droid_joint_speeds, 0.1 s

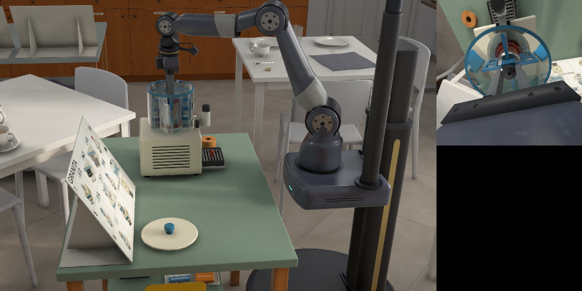R joints 19 35 56 0 88 155, 554 -167 289, 0 0 -100, -11 99 0, 29. Torso joints 422. Base. Camera 622 1689 951, -11 -90 -43, -99 12 1

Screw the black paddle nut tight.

[0.00, 0.00, 0.00, 0.00, 0.00, 0.20, 0.78, 0.000, 0.000, 0.000, 0.00]
